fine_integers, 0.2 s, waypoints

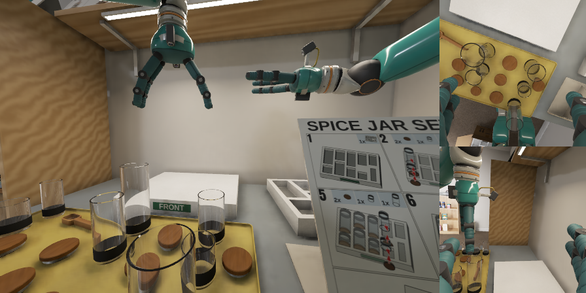R 571 -164 376, 43 90 7, 89 -43 13, 126, tips 0 -75 146, 12 74 147, -12 74 147. L 532 38 312, 0 0 -100, 0 -100 0, 126, tips 0 75 145, 12 -74 147, -12 -74 147. Base. Camera 188 -13 237, 99 -14 -8, -14 -99 0
57088,-16371,37565,-14277,-10435,-16666,12610,0,-7493,14557,1151,7370,14671,-1152,7369,14672,53178,3836,31161,31414,22,19,12610,0,7514,14545,1152,-7404,14655,-1151,-7404,14655,0,0,0

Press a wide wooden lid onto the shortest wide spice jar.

57093,-16374,37564,-14277,-10434,-16667,12610,0,-7487,14560,1151,7360,14675,-1152,7360,14675,53036,3910,30061,31378,-1485,19,11548,0,6514,14545,1151,-6354,14655,-1152,-6354,14655,5,-25,-1
